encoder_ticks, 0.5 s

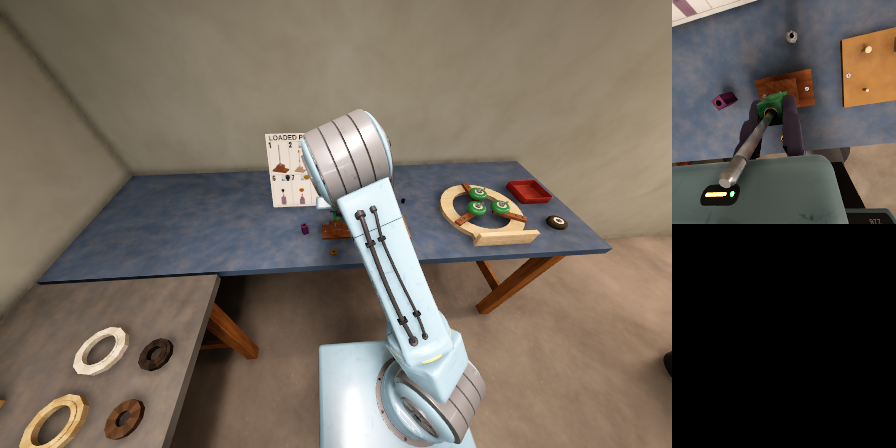R joints -39 35 -31 114 52 12 142, 595 129 949, 49 0 -87, 0 -100 0, 21. Torso joints 522. Camera 19 179 1508, 67 -5 -74, -7 -100 0
1600,2443,1696,3346,2637,2186,3667,21,522

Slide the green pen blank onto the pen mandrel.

1628,2446,1733,3350,2646,2160,3666,0,521
